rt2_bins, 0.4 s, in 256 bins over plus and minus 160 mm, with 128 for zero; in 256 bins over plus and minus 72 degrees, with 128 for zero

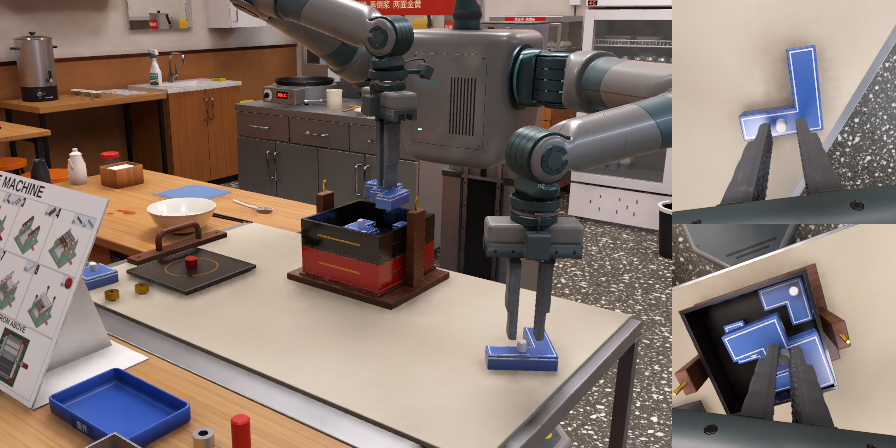R 464 78 212, -1 0 -100, 45 89 -1, 13. L 621 436 68, 0 0 -100, -57 82 0, 27. Base. Camera 1533 827 517, -74 -61 -29, -63 78 -1

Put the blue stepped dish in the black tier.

0 129 129 115 128 128 127 255 128 127 128 128 128 128 201 128 128 128
